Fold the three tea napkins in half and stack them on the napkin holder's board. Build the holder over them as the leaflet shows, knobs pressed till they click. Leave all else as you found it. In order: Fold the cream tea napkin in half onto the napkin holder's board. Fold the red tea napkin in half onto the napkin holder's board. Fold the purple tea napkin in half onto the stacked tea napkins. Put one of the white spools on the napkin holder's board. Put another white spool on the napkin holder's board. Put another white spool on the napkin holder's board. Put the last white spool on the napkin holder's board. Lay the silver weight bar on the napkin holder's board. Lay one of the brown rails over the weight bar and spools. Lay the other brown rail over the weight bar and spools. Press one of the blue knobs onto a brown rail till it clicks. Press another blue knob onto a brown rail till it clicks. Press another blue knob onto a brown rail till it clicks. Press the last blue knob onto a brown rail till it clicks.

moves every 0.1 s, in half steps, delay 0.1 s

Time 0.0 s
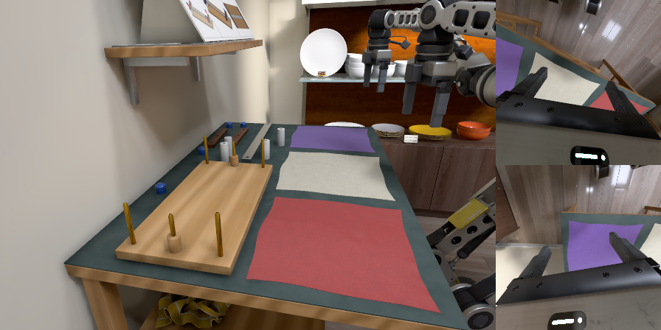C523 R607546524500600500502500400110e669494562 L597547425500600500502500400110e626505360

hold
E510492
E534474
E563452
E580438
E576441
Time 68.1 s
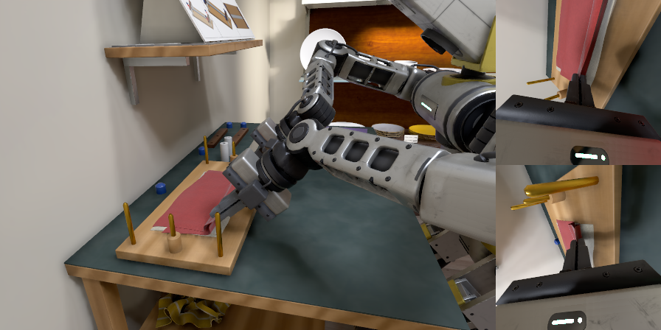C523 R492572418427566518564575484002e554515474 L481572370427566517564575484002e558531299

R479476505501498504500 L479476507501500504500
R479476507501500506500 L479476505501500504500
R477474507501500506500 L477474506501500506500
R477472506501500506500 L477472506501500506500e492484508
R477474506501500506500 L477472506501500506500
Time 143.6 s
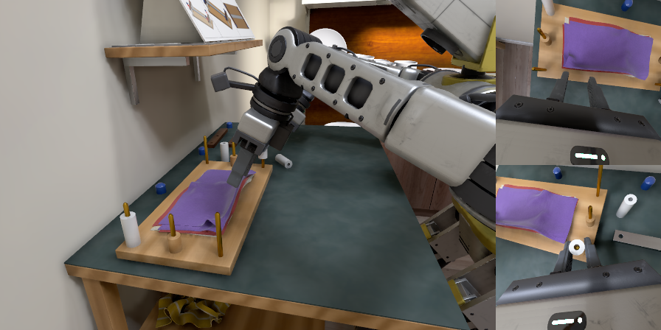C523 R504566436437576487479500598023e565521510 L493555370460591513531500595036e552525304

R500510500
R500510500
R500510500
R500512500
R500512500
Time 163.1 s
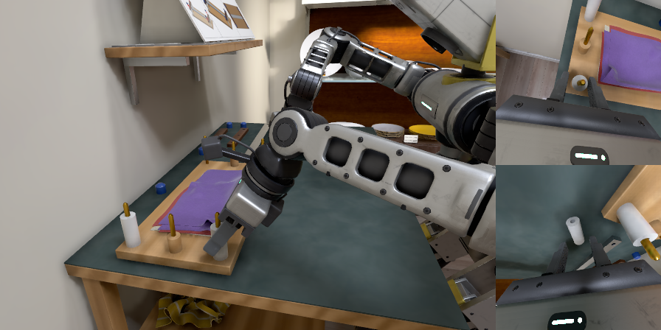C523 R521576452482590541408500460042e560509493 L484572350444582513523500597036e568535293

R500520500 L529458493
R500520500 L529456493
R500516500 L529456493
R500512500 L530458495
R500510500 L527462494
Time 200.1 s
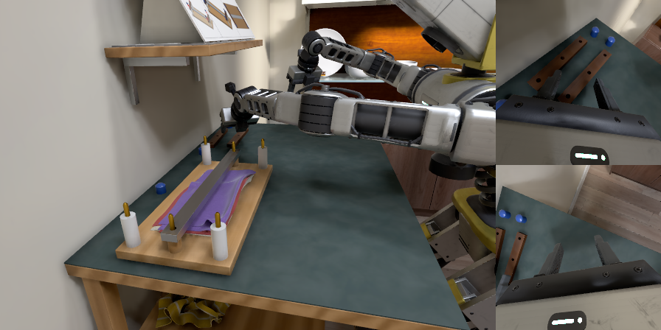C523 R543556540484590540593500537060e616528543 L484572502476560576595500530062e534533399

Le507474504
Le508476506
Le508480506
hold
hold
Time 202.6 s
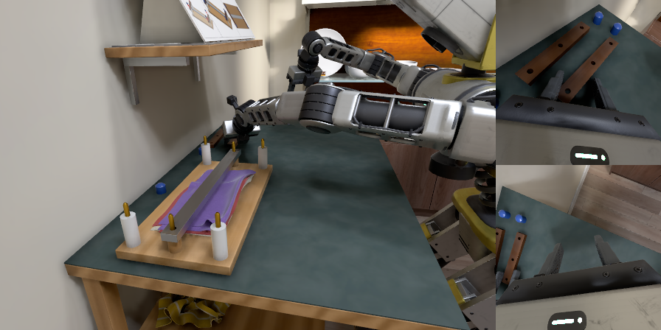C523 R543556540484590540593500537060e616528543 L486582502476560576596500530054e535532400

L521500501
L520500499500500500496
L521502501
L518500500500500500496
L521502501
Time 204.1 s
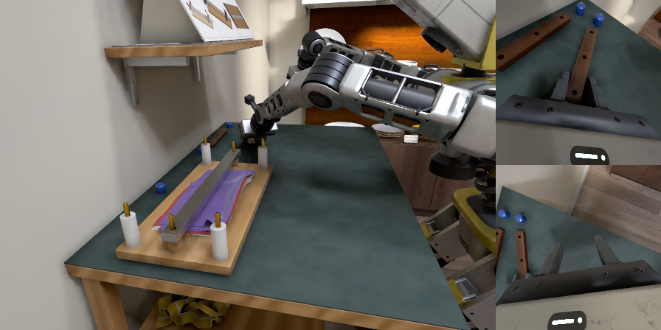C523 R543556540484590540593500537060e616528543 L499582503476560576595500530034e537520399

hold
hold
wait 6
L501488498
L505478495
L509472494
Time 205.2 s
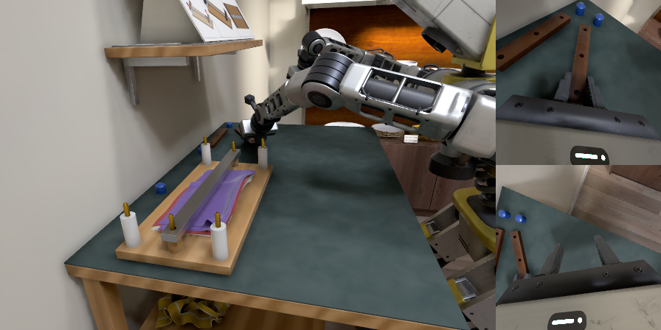C523 R543556540484590540593500537060e616528543 L499580503476560576595500530027e537518399

L509474494
L508474492500502500500
L511476487
L516474482500500500500
L521474475500496500500
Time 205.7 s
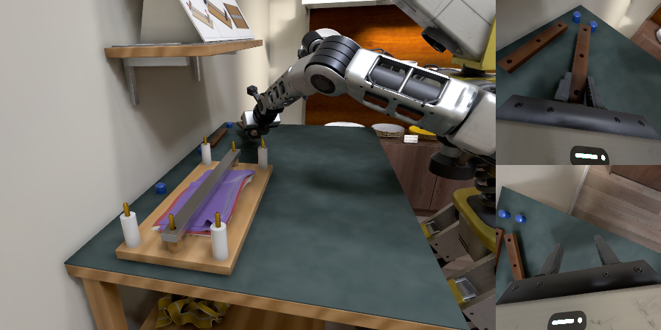C523 R543556540484590540593500537060e616528543 L502573500477560576596500529027e538510396

L523474466500494500500
L527474459500494500500
L530474454500494500500
L530474452500494500500
L530474452500494500500
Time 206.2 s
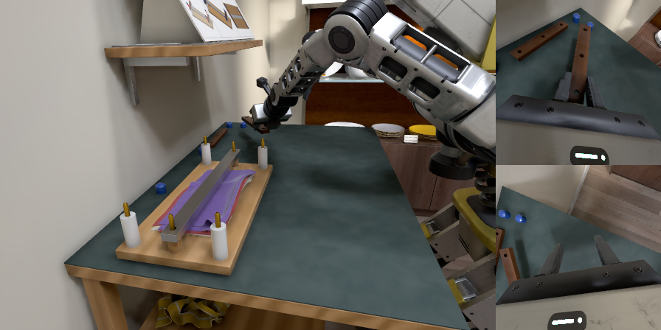C523 R543556540484590540593500537060e616528543 L509566489473560575594500534027e548492392

L530474452500494498500
R498500500 L530474452500494498500
L527476448500494500500
R496502499 L522478444500492500500
R493502497 L516480437500490500500
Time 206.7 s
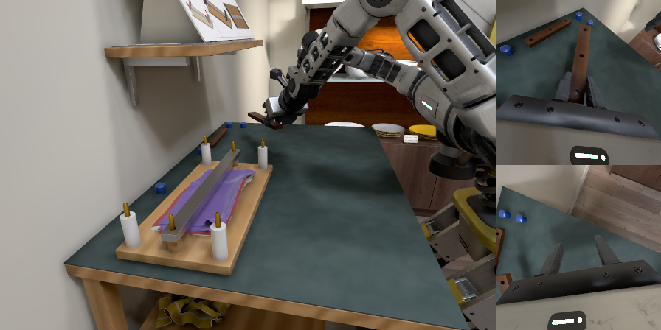C523 R543556540484590540593500537060e616528543 L516560476468560574592500540027e559478385

R491502496502500500500 L510484430498488500500
R489502496502500501500 L505486425498486500500
R487504497502500501500 L502486423500486500500
R487504497 L502486419500486500500e522478444
R485502497502500501500 L499488418500486500500e505484425
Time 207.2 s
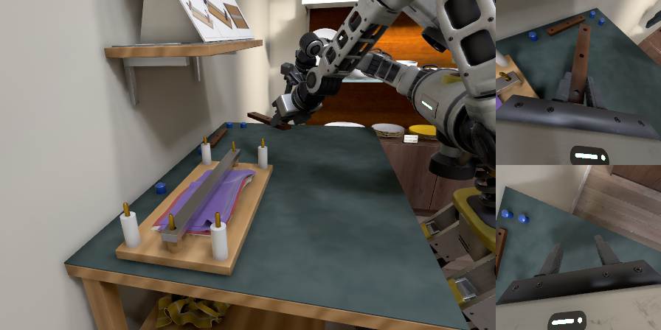C523 R540557539484590541593500537060e613527542 L518555456460560569586500551027e569470374

R485502497 L500488420500486500500e496492413
R485504495502500501500 L500488420500484500500e494500405
R485504495 L500488420500484500500e492508397
R482504492502500501500 L497490418498486500500e491518393
R476506487504500501500 L491492418498486500500e488528390
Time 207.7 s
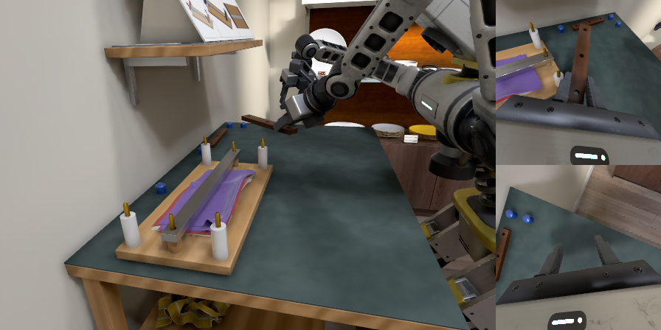C523 R536558538483589543593500537060e609527541 L518552434450560563578499562027e567471348

R469506483507500503500 L485494419498484500500e488540390
R462506478509500504500 L479496421498482500500e489552394
R459510475509500504500 L475500420500482500500e492562397
R457510473509500504500 L473502420500482500500e495568402
R454508472509500504500 L473500420498482500500e501576407
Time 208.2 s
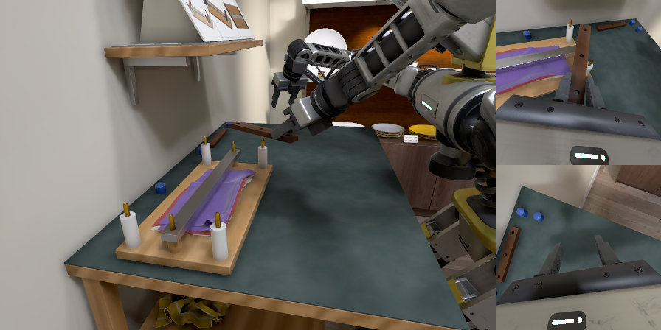C523 R527560532481585549593500537060e599525538 L513550412441560554568499574027e565485319

R454510472509500504500 L473500420498482500500e508582414
R454510472509500504500 L471500421500480500500e515586423
R456508471509500504500e453492474 L471500421500480500500e519588432
R456508469509500504500 L471498421500482500500e521592440
R454508470512500505500 L473498420500482500500e522594447
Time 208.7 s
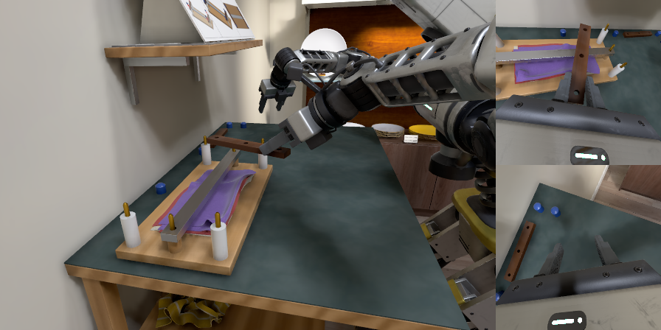C523 R514563525478580556593500537060e586524531 L506551391433560543554499584027e569509299

R452510472511500504500 L474500424500482500500e521590460
R453510474509498504500 L473502430498482500500e516580472
R451506477507498504500 L473502439499484502500e513562485
R448506479507500504500 L473502447500488502500e516546488
R446506480507500503500 L473500457500490500500e508532492
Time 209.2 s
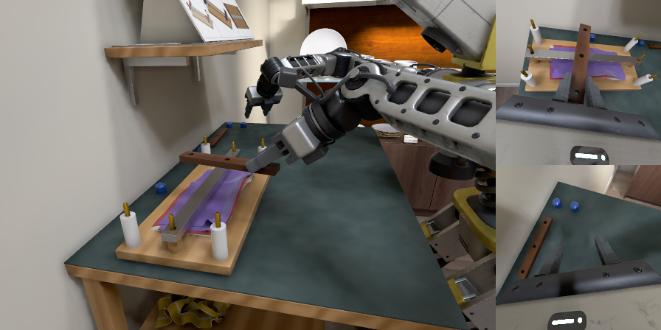C523 R501565518475574563593500537060e574524522 L499551372427560532540500591027e574529291

R446504480507500503500 L473500463500490500500e501522498
R446504482505500503500 L474502467500492500500
R444504482505500503500 L474502467500492502500
R444504482507498503500 L476502467500492500500
R444504482507498503500 L476502467500492500500
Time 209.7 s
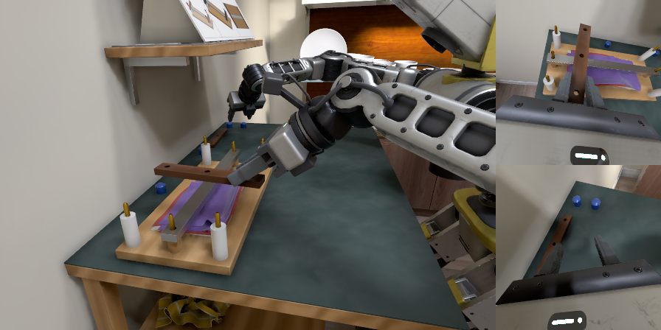C523 R486566513474570567593500537060e563526509 L491552362425560526533500594027e575533291

R446504482505500503500 L474502469500492500500
R447504484505500503500 L474502469500492502500
R452506487507500503500 L477504473500492502500
R458506489507500503500 L479504474500492500500
R468510493 L483506481
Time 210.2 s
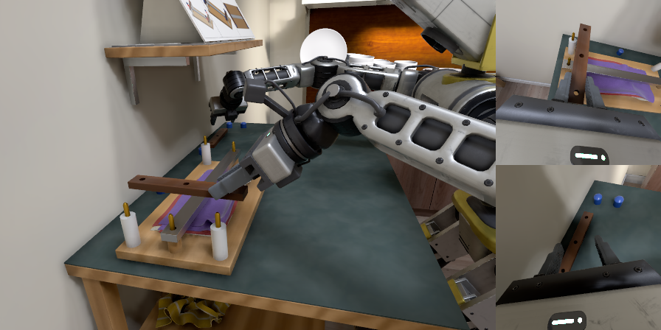C523 R473567509473565571593499536060e555529493 L485552354423560521526500597027e575534290

R479514499 L485506487
R489516505500498502500 L488508493
R491518506 L489508496
R494518510 L489508498
R496516507 L491508498
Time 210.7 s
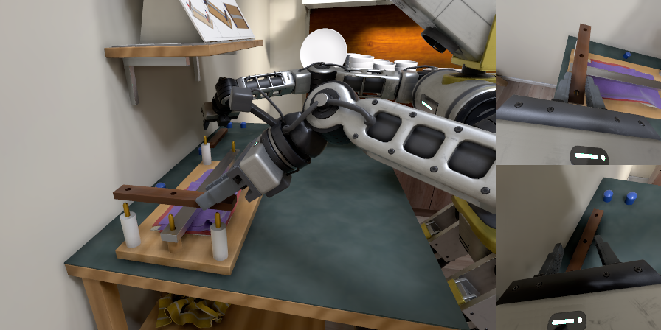C523 R468572509472564571593500537060e553533489 L481554352423560520525500597027e574533291

R499510504
L498502499
hold
hold
hold
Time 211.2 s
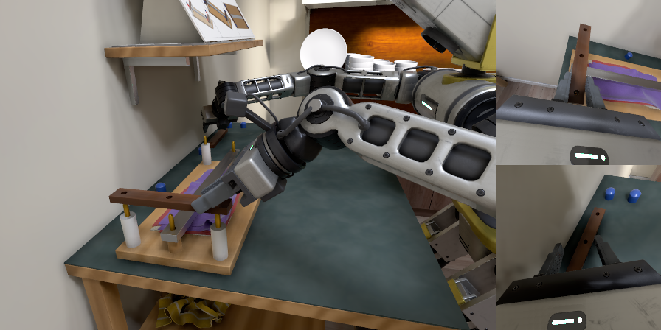C523 R468573510472564571593500537060e553533489 L480555351423560520525500597027e574533291

hold
L500504500500498500500
L498506500
L498508500
L498506500
L500508500
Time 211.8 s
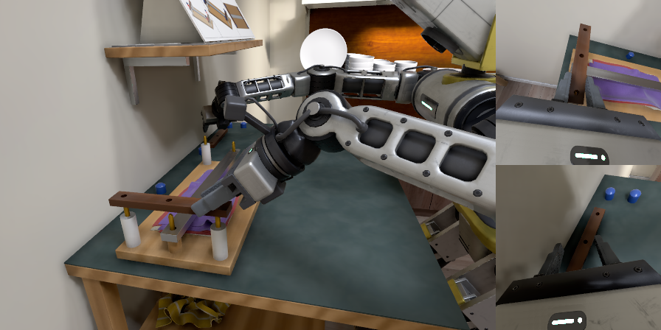C523 R468573510471564571593500537060e553533490 L480557351423560519524500597027e574533291

L500508500
L500508500
L500508500
L500510500
L500512500
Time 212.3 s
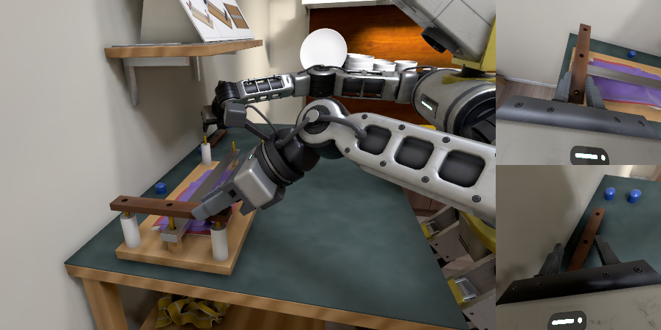C523 R468573510472564571593500537060e553533490 L480559351423560519524500597027e574533291

L500512500
L500510500
L500510500
L500512500
L500512500
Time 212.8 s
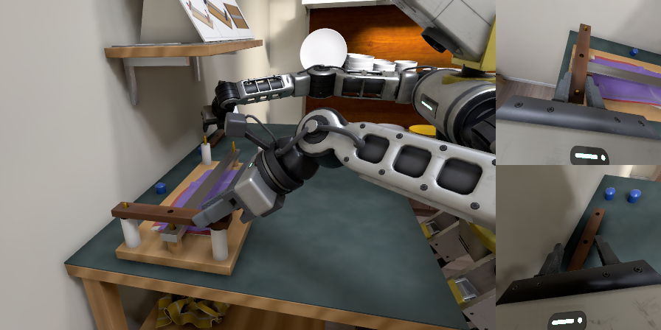C523 R468573510472564571593500537060e553533490 L480562351422560519524500597027e574534291

L500512500
L502508500
hold
hold
L500500500500500500500
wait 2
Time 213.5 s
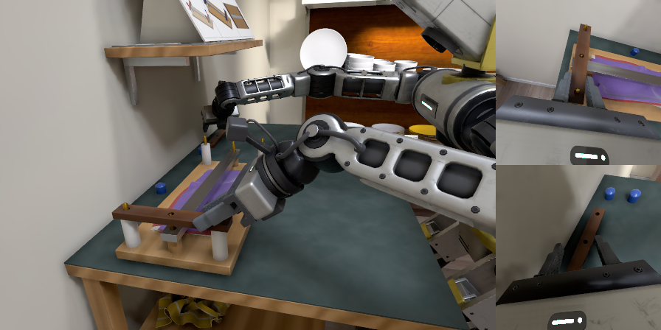C523 R468573510472564571593500537060e553533490 L480563351422560519524500597027e574534291

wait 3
L500500500500500498510
L500500500500500498509
hold
hold
L500500500500500500504
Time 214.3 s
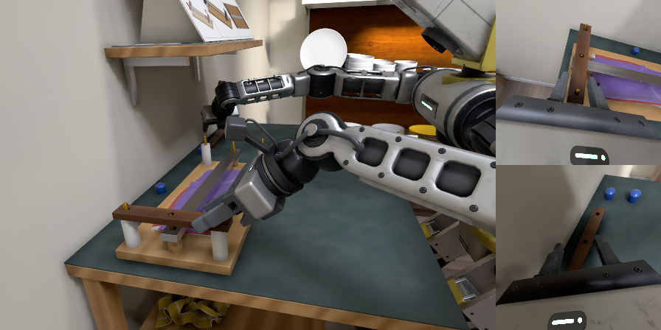C523 R468573510471564571593500537060e553533490 L480563351423560519524500597036e574534291

hold
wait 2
L500498500
L504486499
L506474499500500500504
L507468504
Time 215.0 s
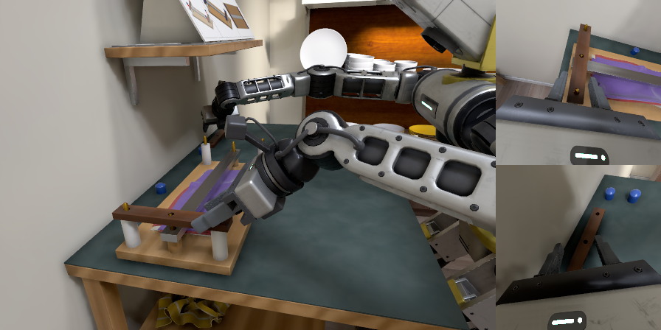C523 R468573510472564571593500537060e553533490 L480561351423560519524500597040e575534291

L504472509
L502482508
hold
hold
hold
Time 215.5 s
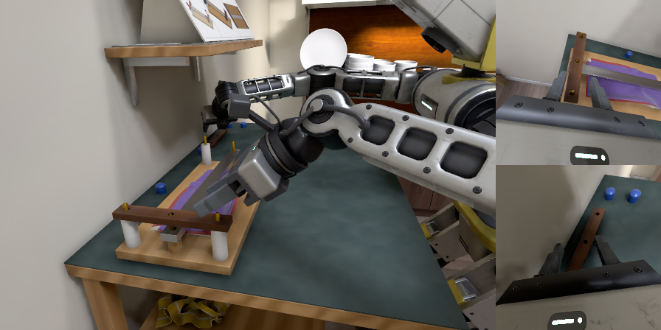C523 R468573510472564571593500537060e553533490 L481556352423560519524500597044e574533291

hold
L495494524499500496500
L491486549498498492500e452456524
L487484567497498488500e435444538
L484492572497498486500
L478498573497500488500
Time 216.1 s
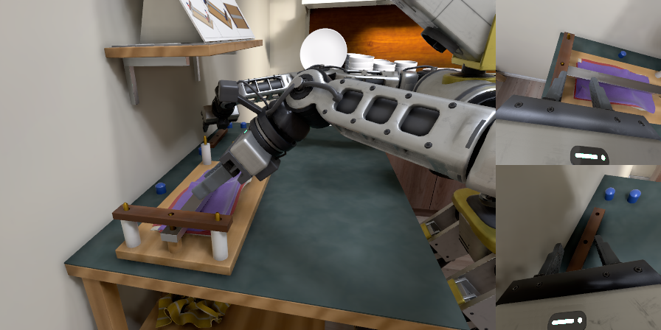C523 R468573510471564571593500537060e553533490 L478553365427567517523500597044e562522298

L476506571498500492500
L473512570499500496500
L473516570499500496500
L474518572499500496500
L474518572499500496500
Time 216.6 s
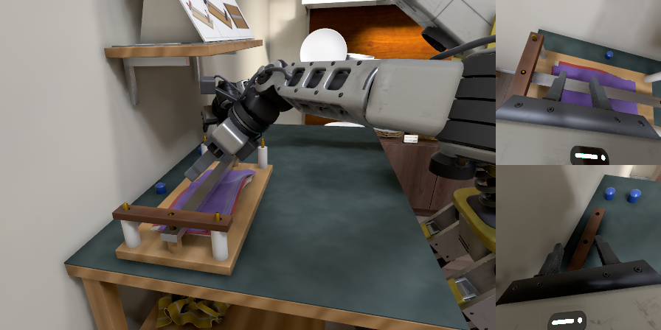C523 R468573510472564571593500537060e553533490 L472557384431571516523500597044e546513314

L473518570499500496500e456482568
L473518568499500496500e461484569
L472518564499502496500
L471518558499502496500
L469522544499500496500
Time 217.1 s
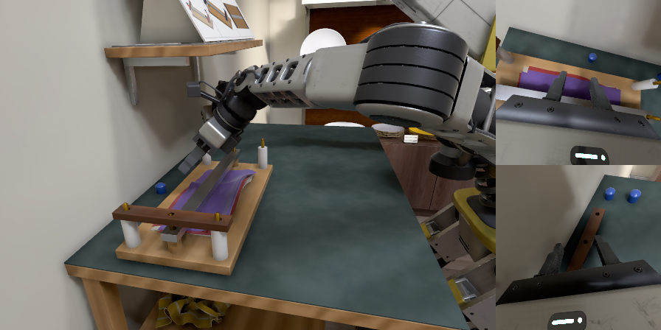C523 R468573510471564571593500537060e553533490 L464562402434574515523500597044e536510332

L467524535499500496500
L465526527
L466526522501500498500
L466528520499500496500
L466526520
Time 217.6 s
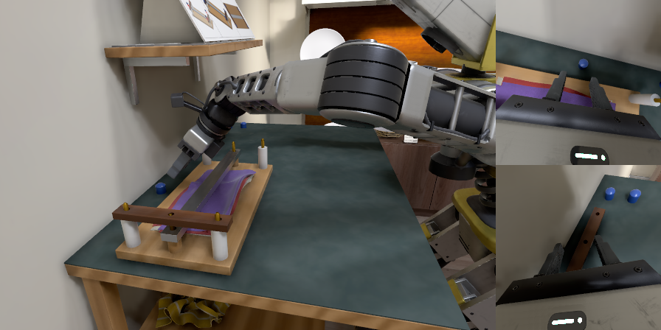C523 R468573510471564571593500537060e553533490 L455569410437576515523500597044e530515343

L466526522500500498500
L468524520500500498500
L480516513500500498500
hold
hold
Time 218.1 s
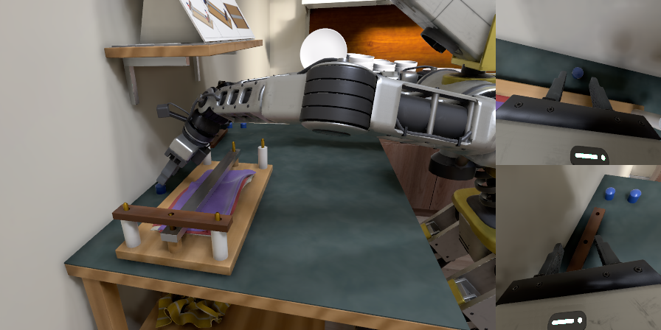C523 R468573510471564571593500537060e553533490 L449574414439578514523500597044e527519351

hold
hold
R500506500
R500512500
R500516500
R500516500
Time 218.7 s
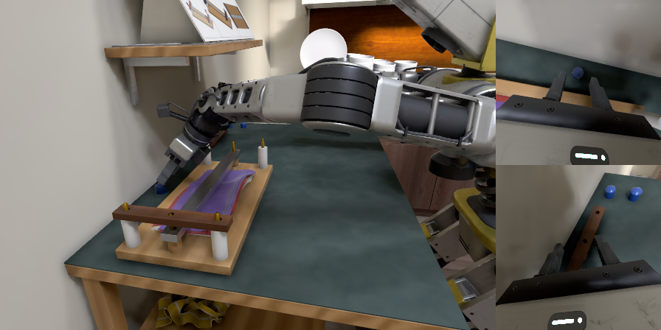C523 R468575510472564571593500537060e553535489 L449574414438578514523500597044e527519350

R500516500
R500516500
R500516500
R502516501
R500516502
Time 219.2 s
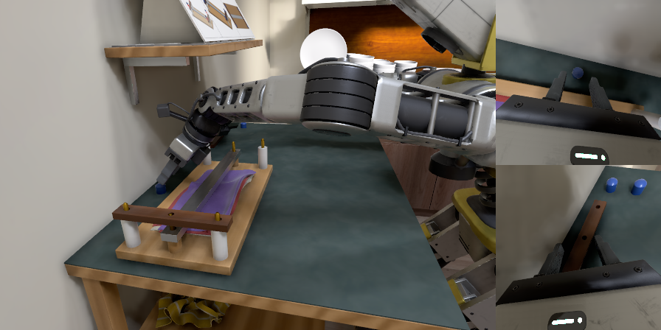C523 R468580510472564571593500537060e553537490 L449574414438578514523500597044e527519350

R500514500
R500508498
hold
hold
R508502500500502500495
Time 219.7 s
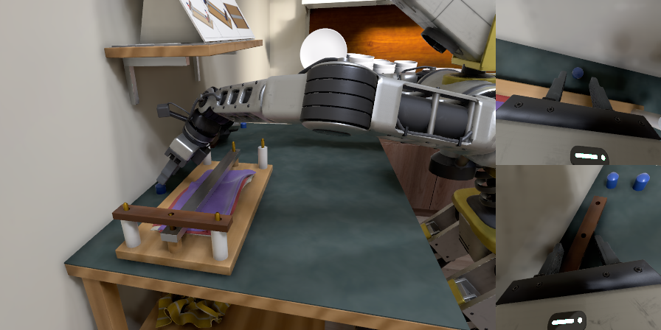C523 R468582510471564571593500537060e553538489 L449574414438578514523500597044e527519350

R515502501500502500492
R519500502
R519500502500500500496
R519500502
R519500502500500500496
